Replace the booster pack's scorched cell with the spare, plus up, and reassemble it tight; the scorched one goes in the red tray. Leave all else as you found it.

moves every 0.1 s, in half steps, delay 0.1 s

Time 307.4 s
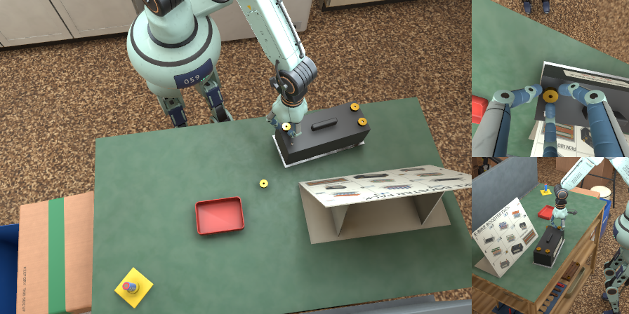C567 R531742380500600500599500488032t500476647i521512646m480512647e487619424

R500500500500618500500
R500500500501616498500t500505500i496498500m506497499
R500500500501616498500
R500500500500608500500t500505500
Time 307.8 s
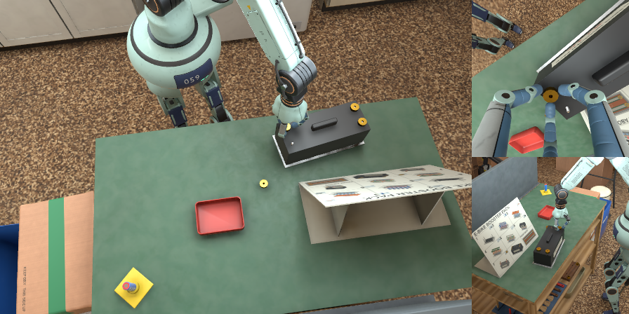C567 R531742380500600500553500415028t500478647i519511646m482511647e486619424

R500500500500568500500t500505500i496498500m500499500
R500500500500524500500t500503500i496498500m499499500
Rt500501500i500499500m501498500
R500500500t500505497i495497497m507496497
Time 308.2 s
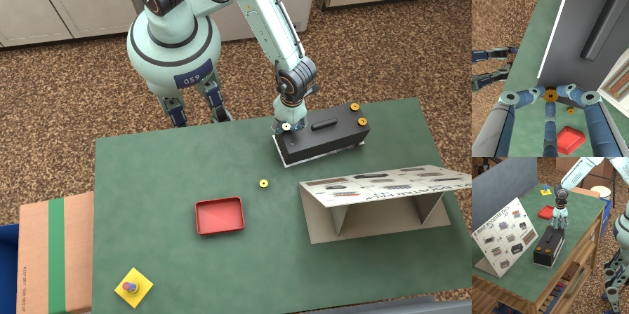C567 R531742380500600500514500401023t500482647i517510647m483510647e486619424

R500500500500492500500t500506497i494496496m509496496
R500500500500450500500i493496496
R500500500500406500500t500507497i492495496m509496496
R500500500500386500500t500508497i491494496m511496495
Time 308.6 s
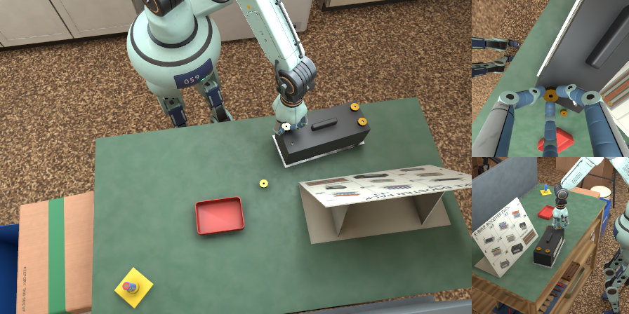C567 R531742380500600500549500413021t500483647i516510646m484509647e486619424

R500500500500382500500t500509496i490493495m512495494
R502498501500382500500t500509496i488492494m514494493
R502498501500384500500t500510495i487491493m515493493
R502500501498384499500
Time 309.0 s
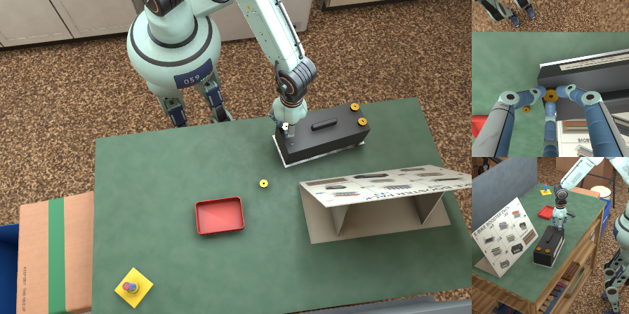C567 R531742380500600500599500484020t500483646i516510646m484509646e486619423

R500498503498382499500m515494492
R500498503500382500500
R500500503499382502500
R499498502500380500500
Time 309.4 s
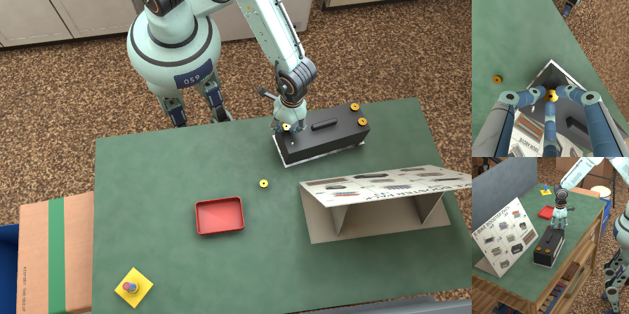C567 R532742380500600500574500567019t500483646i516509646m485508646e486619423

R499498502500384500500m515496493
R499498502500384500500
R498494503498382499500
R499494502498382499500
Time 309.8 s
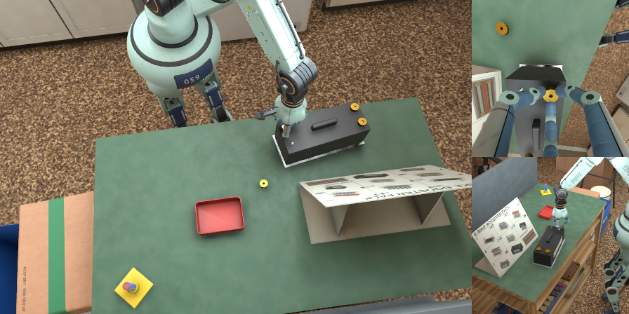C567 R532741380500600500494500600020t500483646i516509646m485510646e486619424

R499496502500392500500
R499498502500432500500
R500498500500476500500
Ri485493493m513494494
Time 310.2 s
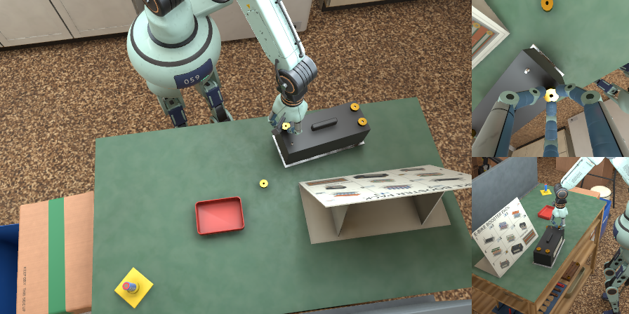C567 R531741380500600500444500583019t500483646i517508646m486510646e486619424

Rt500507497i489496495m508496496
R500498500500502500500
R497490500500514500500i488496494
R497480500500528500500
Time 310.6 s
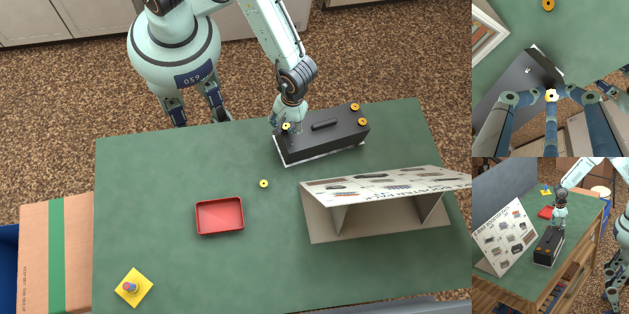C567 R531740380500600500448500586020t500483646i517510647m486510646e486618424

R488472503500552500500
R471468506500578500500
R444478511502596501500i488494494m510496495
R425492517502606501500t500508497i487493494m512495495
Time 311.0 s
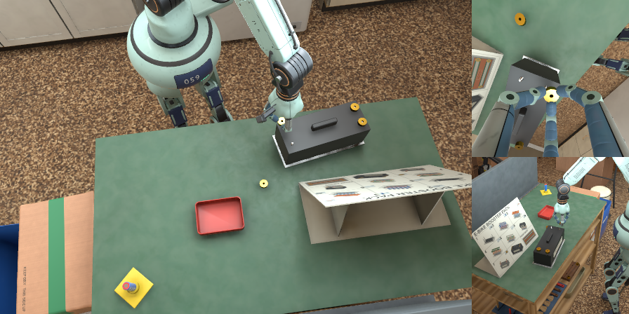C567 R527734381501600500490500600020t500483646i517510646m485510646e482615427

R418500519502610501500i485492493m513494494
R421504519500610500500t500509496i484492492
R429516515500612503500
R440528513502614501500
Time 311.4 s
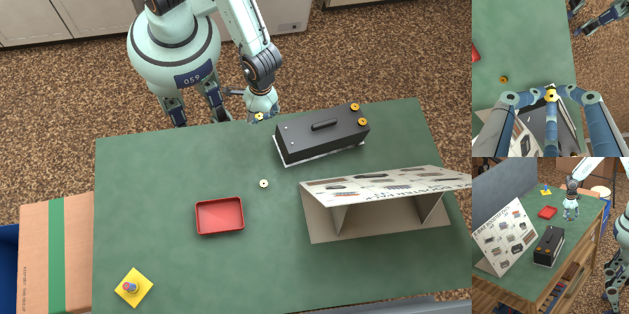C567 R509735385501600500568500574020t500484646i517510646m486510646e473609431

R456542509502614501500i484493492
R468554506502612501500
R482570504500612503500
R493578502499610502500
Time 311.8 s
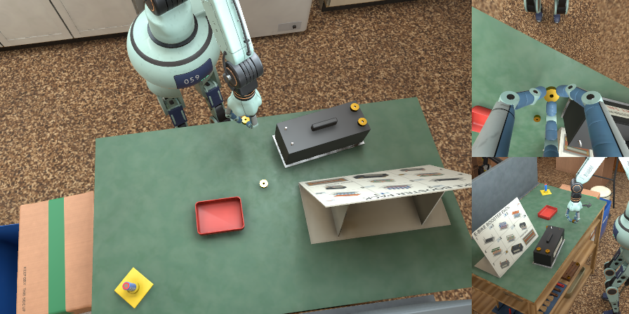C567 R500745387500600500600500496019t500484646i517510646m486510646e471610428

R497580500500606500500
R498574499500596500500
R500556500500572500500
R502540501498546499500
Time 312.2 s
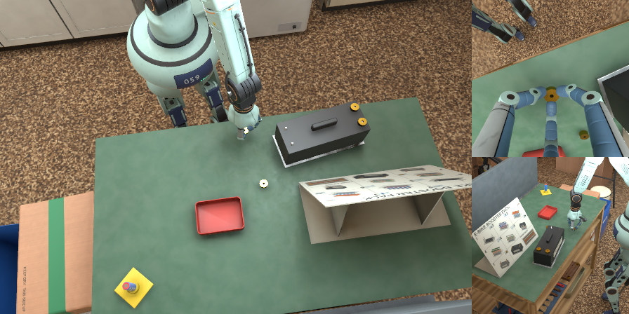C567 R500763388500600500567501426019t500484646i517510646m486510646e480621415

R499528502498524499500
R499520502t500507497i486494493m511495495
R500510500t500505498i488495494m509496496
Ri487495494
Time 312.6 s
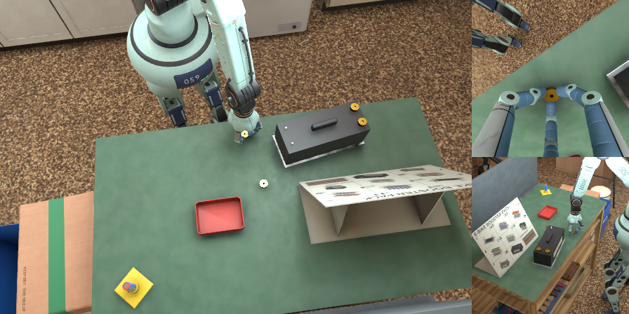C567 R500768388500600500558500419020t500484646i517510646m486510646e482624413

hold
R500502500
Rt500504498i490496495m507497497
Rt500501500i497498499m503499499
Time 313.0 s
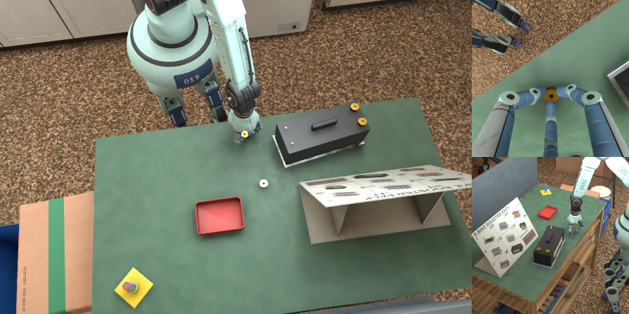C567 R500768388500600500559500419020t500483646i516510646m485510646e482624412

Rt500499500i501501500m499501500
Rt500497500i503502500m498502500
Rt500495500i504503500m496503500
Rt500490500i508504500m492504500
Rt500492500i505502500m493503500
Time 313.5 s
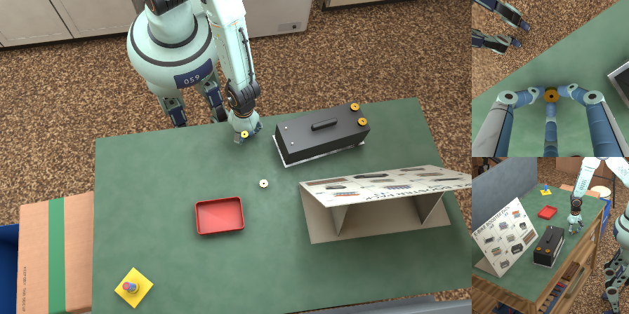C567 R500768388500600500559500419026t500480647i519512646m483512647e482624412

Rt500495500m495501500
hold
hold
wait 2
R500496500
